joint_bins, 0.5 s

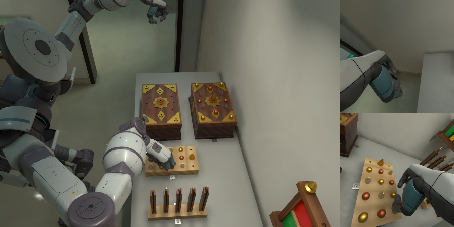R joints 146 49 -119 137 -124 89 -60, 608 -179 74, 0 0 -100, 87 -50 0, 12, tips 24 35 133, 26 81 135, 9 54 93. L joints 152 83 -84 112 70 -103 60, 622 557 375, -1 0 -100, -77 -64 1, 10, tips 24 -37 133, 26 -79 135, 9 -54 93. Torso joints 290. Base. Camera 587 -807 1130, 6 66 -74, 100 -6 2

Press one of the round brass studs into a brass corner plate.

117 126 122 126 114 125 134 27 128 128 128 128 128 128 128 128 128 128 128 128 128 128 128 128 22 128 128 128 128 128 128 128 128 128 128 128 128 128
